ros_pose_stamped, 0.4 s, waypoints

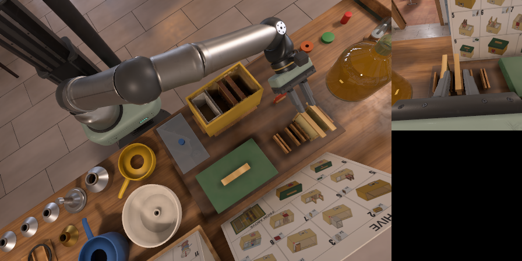R 478 567 144, 83 1 -55, 1 -100 0, 26. Base. Camera 568 255 768, -32 1 -95, 53 83 -16
pose: {position: {x: 0.4779, y: 0.5668, z: 0.1436}, orientation: {x: -0.881, y: -0.005, z: -0.474, w: 0.002}}
gripper: {position: 0.0259}
base: {forward: 0.0000, left: 0.0000, turn_left: 0.000}

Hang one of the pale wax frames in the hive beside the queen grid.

pose: {position: {x: 0.5206, y: 0.5664, z: 0.1059}, orientation: {x: -0.879, y: 0.002, z: -0.477, w: 0.003}}
gripper: {position: 0.0229}
base: {forward: 0.0000, left: 0.0001, turn_left: 0.000}
